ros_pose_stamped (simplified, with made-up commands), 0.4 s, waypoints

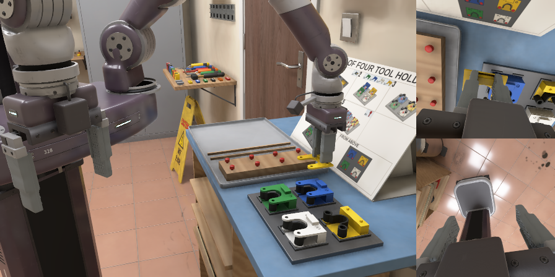R 312 -159 230, 0 0 -100, 0 -100 0, 94. L 461 396 89, 0 1 -100, 76 -65 0, 25. Base. Camera 706 -377 444, -56 74 -37, 81 59 -4
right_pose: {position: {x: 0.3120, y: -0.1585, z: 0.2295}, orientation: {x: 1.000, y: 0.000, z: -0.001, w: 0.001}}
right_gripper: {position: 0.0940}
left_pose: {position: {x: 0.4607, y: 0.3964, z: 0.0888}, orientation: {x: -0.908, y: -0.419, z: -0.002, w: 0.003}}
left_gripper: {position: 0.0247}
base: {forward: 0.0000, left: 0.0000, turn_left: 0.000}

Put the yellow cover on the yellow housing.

right_pose: {position: {x: 0.3118, y: -0.1588, z: 0.2295}, orientation: {x: 1.000, y: 0.000, z: 0.000, w: 0.001}}
left_pose: {position: {x: 0.5433, y: 0.2994, z: 0.0870}, orientation: {x: -0.908, y: -0.418, z: -0.003, w: -0.001}}
left_gripper: {position: 0.0000}
